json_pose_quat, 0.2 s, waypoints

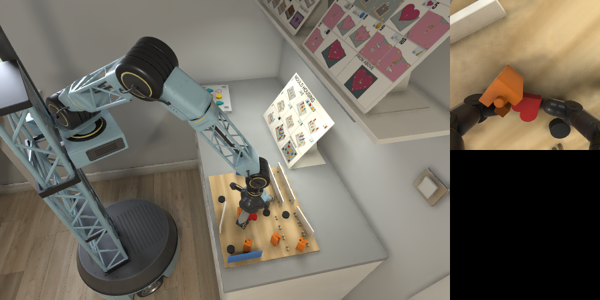R 464 -575 12, 0 0 -100, 95 30 0, 47, tips 0 -36 158, 30 124 157, 0 34 160, -30 124 157. Camera 50 -967 966, 41 57 -71, 82 -57 1
{"arm": {"position": [0.464, -0.575, 0.012], "rotation": [0.002, 0.592, 0.806, 0.000], "gripper": 0.047, "thumb": [0.000, -0.036, 0.158], "index": [0.030, 0.124, 0.157], "middle": [0.000, 0.034, 0.160], "ring": [-0.030, 0.124, 0.157]}}

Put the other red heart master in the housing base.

{"arm": {"position": [0.464, -0.575, 0.011], "rotation": [0.003, 0.591, 0.807, 0.000], "gripper": 0.037, "thumb": [0.000, -0.032, 0.158], "index": [0.030, 0.124, 0.158], "middle": [0.000, 0.028, 0.160], "ring": [-0.030, 0.124, 0.158]}}
